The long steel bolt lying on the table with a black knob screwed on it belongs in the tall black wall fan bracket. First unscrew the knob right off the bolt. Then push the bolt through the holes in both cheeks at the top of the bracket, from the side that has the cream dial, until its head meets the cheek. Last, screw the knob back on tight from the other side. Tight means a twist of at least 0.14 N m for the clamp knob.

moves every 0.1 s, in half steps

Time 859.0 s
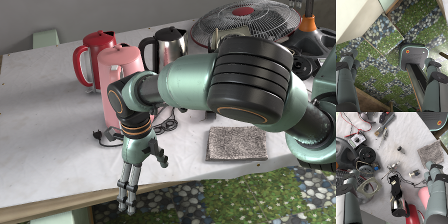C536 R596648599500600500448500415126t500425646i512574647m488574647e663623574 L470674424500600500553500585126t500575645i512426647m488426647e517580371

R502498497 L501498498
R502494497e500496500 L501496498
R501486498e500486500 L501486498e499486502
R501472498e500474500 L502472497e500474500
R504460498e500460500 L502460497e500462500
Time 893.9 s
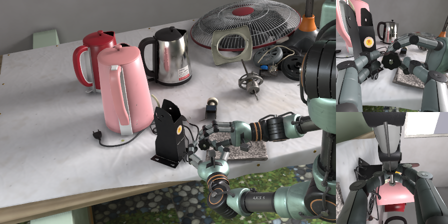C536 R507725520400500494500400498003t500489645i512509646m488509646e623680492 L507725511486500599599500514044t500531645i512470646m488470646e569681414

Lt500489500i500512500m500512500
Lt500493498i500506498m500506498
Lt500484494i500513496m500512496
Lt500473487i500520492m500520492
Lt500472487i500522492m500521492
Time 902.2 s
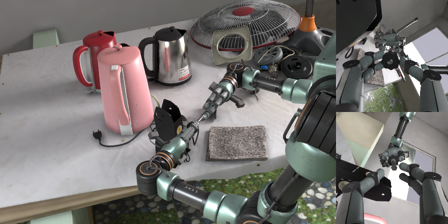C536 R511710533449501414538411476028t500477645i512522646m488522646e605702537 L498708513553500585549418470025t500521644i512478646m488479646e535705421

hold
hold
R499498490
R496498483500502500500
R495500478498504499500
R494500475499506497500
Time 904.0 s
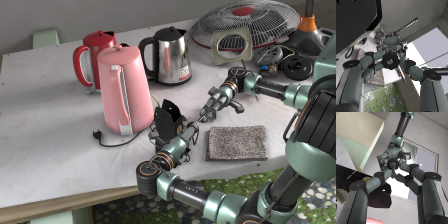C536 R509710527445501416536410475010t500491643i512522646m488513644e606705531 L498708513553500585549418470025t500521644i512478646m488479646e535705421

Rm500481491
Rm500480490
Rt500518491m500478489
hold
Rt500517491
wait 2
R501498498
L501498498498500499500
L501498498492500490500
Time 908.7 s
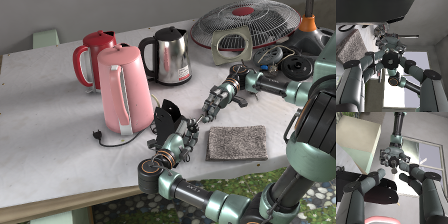C536 R511710531446501416518403487028t500477645i512522646m488522647e607704534 L498708513550503587506400501025t500521644i512479647m488479646e536705420

R503496499480500469500t500498500 L503498499498490503500
R503496499480498469500m500500499 L503498499496490502500
R503496499480498471500m500499500 L504498498497490501500
R501496498484498476500 L502496497497492501500
R502498497489500484500 L501498498497494501500t500476490i500525489
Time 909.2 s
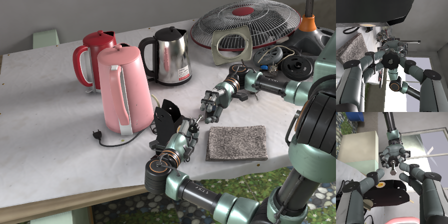C536 R511709531447500415493400504029t500476645i512522647m488522647e607704534 L498708513542507590507400504025t500521644i512479647m488479646e541707418

R502498497494500491500 L501498498499496502500
hold
hold
Li500523489m500518493
hold
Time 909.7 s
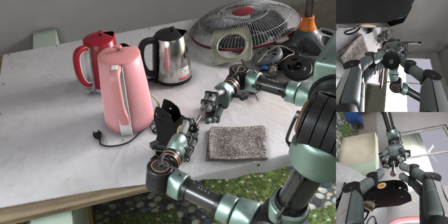C536 R511709530447500415490401506029t500476645i512522647m488521647e607704534 L498708513541507591508400504025t500522645i512479646m488480646e542707417

hold
hold
R494500499499494502500 Lt500474488i500524489m500519493
R489502495495488504500
R485502491494486506500 L500498500
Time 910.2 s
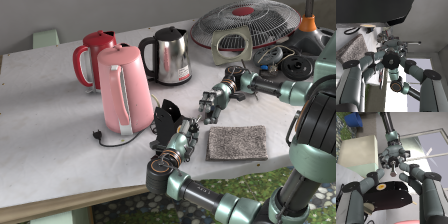C536 R510710530452497412492401508029t500476645i512522647m488521647e603702535 L498708513541507591508400505025t500522645i512479645m488480646e542707417

R484500488496486507500
R490498486
R496498488499496502500
hold
hold
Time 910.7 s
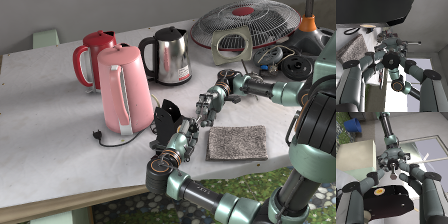C536 R508710528458494410494401509029t500476645i512522647m488521647e596701535 L498708513541507591508400504025t500522645i512479645m488480646e542707417

R501498498
Lt500473488m500520493
hold
hold
hold
R502500497
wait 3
Rt500518498m500485497
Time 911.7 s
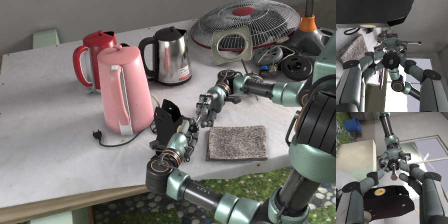C536 R508710527458494410494401509028t500477645i512522647m488521647e596701534 L498708513541507591508400504025t500522645i512479645m488480646e542707417

Rt500524492m500480493
Rt500524491m500480492
Rt500523488m500481491
R503498499t500523487
Rt500523486
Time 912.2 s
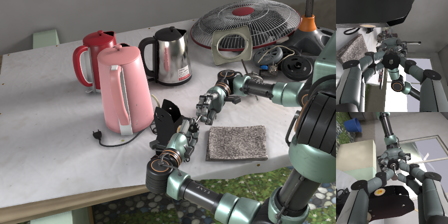C536 R508710527457494410494401509007t500495641i512522647m488517646e596701534 L498708513541507591508400504025t500522645i512479645m488480646e542707418

Rt500524485 Li500524490m500519493
Rt500524483
Rt500524482
Rt500514488
Rt500499500 Lt500474488i500523491
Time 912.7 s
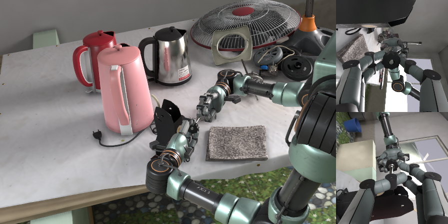C536 R508710527458494410495401509000t500518627i512522647m488509643e596701534 L498708513541508591508400505025t500522645i512479645m488480646e542707418

Rt500494505
R502502501t500492506
R502502504t500497500
R506502506t500498498
R508504510 Lt500475489i500522492m500518494
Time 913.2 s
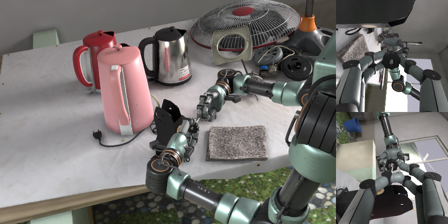C536 R508710528458494410495401509000t500512628i512522647m488507643e596700535 L498708513541508591508401506025t500522645i512479645m488480646e542707418

R510504514t500499497
R509504512t500501497
R506502509
hold
hold
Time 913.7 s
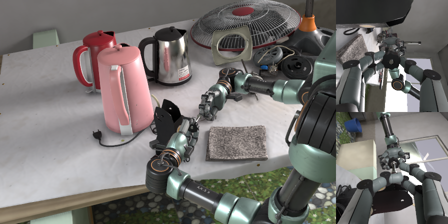C536 R509710531458494410494401509000t500510627i512522647m488503641e597700537 L498707513541507591508400504025t500522645i512479646m488480646e542707418

R501498498t500502499
hold
Rt500495506m500499502
Rt500483510m500514505
Rt500482510m500517505 Li500521492
Rt500482509
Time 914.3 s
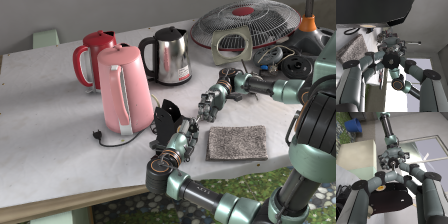C536 R509710531458494410494401509004t500497635i512522647m488514645e597700537 L498708513541507591508400504025t500522645i512479646m488480646e542707418

Rt500485506m500510502
Rt500490504m500505501
Rt500491504
Rt500490505
hold
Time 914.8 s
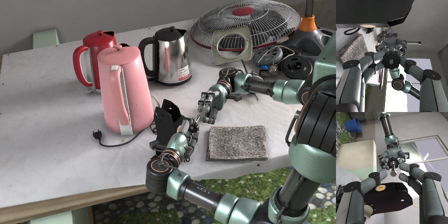C536 R509710531458494410494401509024t500481643i512522647m488521646e597700537 L498708513541507591508400504025t500522645i512479646m488480646e542707417

Rt500495503
hold
hold
R496500495498496499500
R492500490498492499500
R490498486498494499500
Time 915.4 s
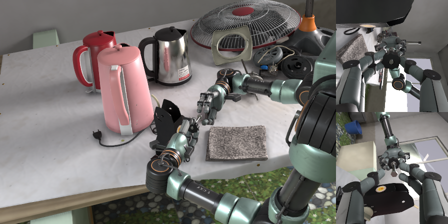C536 R508711530460493409493401510027t500478645i512522647m488521647e594699537 L498708513541507591508400505025t500522645i512479646m488480646e542707417

R494498487
R497498489
R498498492
hold
hold
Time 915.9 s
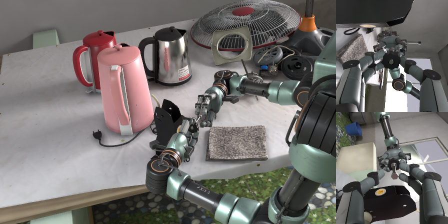C536 R507711528461493408493401510027t500478645i512522647m488521647e593699536 L498708513541507591508400504025t500522645i512479646m488480646e542707417

hold
Rt500509500m500491500
Rt500522494m500480492
Rt500522493m500480492
Rt500519493m500481491
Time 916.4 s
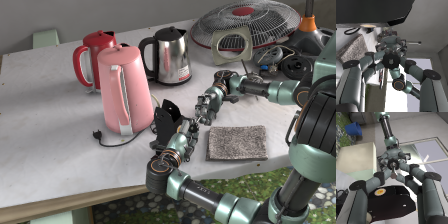C536 R507711528461493408493401510010t500491643i512522647m488514645e593699536 L498708513541508591508400505025t500522645i512479646m488480646e542707418

Rt500522490m500481491
hold
Rm500480490
Rm500477489
Rt500517491
Rt500516491 Li500520493m500518493
hold
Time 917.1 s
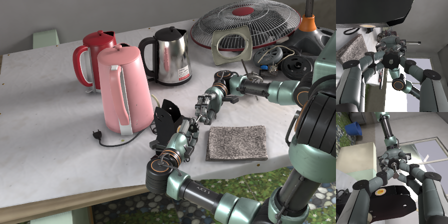C536 R507711528461493408493401510007t500495643i512522647m488517646e593699536 L498708513541507591508400504025t500522645i512479646m488480646e542707418

hold
R501498498504500512500
R501498498510500522500
R500498500511500523500
R500498500511500521500
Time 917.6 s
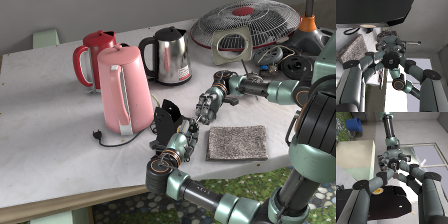C536 R507711528462493408505400505007t500495643i512522647m488517646e592698536 L498708513541507591508400504025t500521645i512479646m488480646e542707418

R500498500509502520500
R501498498507502519500
R501498498507500516500
R501498498506500513500
hold
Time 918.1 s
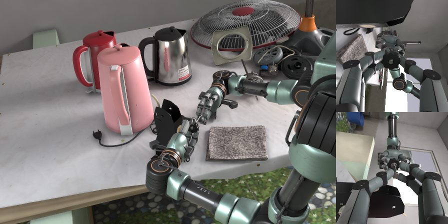C536 R506711528462493408520402499007t500495643i512522647m488517646e592698536 L498708513541507591508400504025t500521645i512479646m488480646e542707417

hold
hold
R501498498505500508500
R501498498506500513500
R500498500506500513500
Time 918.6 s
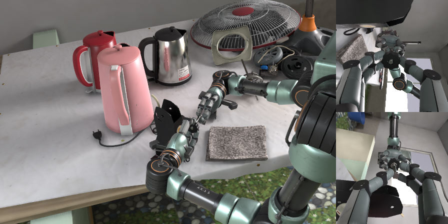C536 R506711528462493408525403497007t500495643i512522647m488517646e592698536 L498708513541507591509400504025t500521645i512479646m488480646e542707417

R500498500505500510500
hold
hold
hold
R503498499504500509500
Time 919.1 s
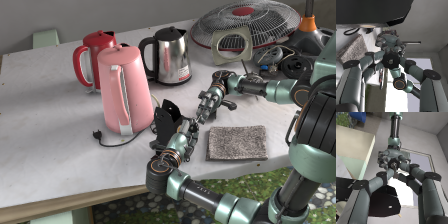C536 R506711528462494408529404495007t500495643i512522647m488517646e591698536 L498708513541507591509400504025t500521645i512479646m488480646e542707417

R501498498507502516500
R501498498510502518500
R501498498510500518500
R500498500509500520500
R500496500507500519500
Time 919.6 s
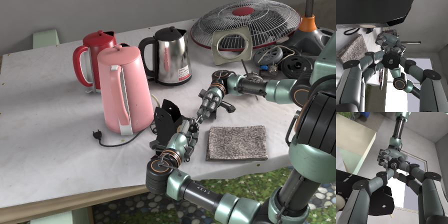C536 R506711528462494408544411488007t500495643i512522647m488517646e591698537 L498708513541507591508400504025t500521645i512479646m488480646e542707417

R501496498508502517500
R501498498508502517500
R500498500508500517500
R500498500508500517500
hold
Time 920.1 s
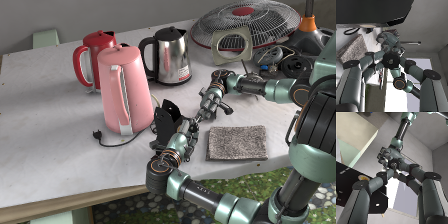C536 R506711528462495407557420481007t500495643i512522647m488517646e591697537 L498708513541507591508400504025t500521645i512479646m488480646e542707417

R501498498502500504500
hold
hold
L501498498492500483500
L501498498483498463500
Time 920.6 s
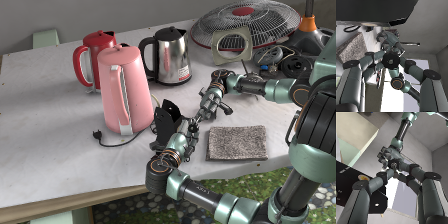C536 R505711528463495407557420481007t500495643i512522647m488517646e591697537 L498708513541507591499400508025t500521645i512479646m488480646e542707418

L500498500473498448500
L500498500469498436500
L500498500461498422500
L501500498457496410500
L501500498454496403500
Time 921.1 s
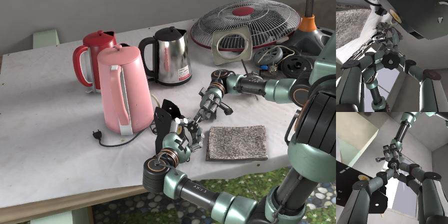C536 R506711528463495407557420481007t500495643i512522647m488517646e591697537 L498708513544507590437431536025t500521645i512479646m488480646e540707418

L501500498453496405500
L500500500453498405500
L501500498454498403500
L501500498455496406500
L503500499454496403500
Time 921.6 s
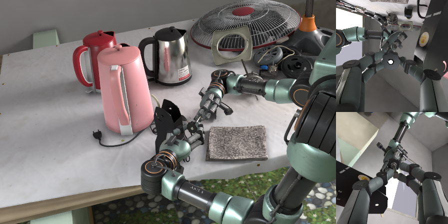C536 R505711528463495407557420481007t500495643i512522647m488517646e591697537 L498708513546504589413523544025t500521645i512478646m488480646e538706419

L504500498456498404500
L504498498455498406500
L501498498455498406500
L503498499454496403500
L504500498456496404500
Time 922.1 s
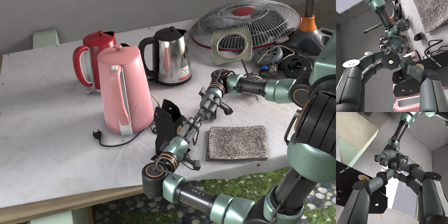C536 R505711528462495407557420481007t500496643i512522647m488517646e591697537 L498709513545501589469594515025t500521645i512479646m488480646e539706419

L504498498456496404500
L504498498454498403500
L504498498454498403500
L504498498455498406500
L504496498456496404500
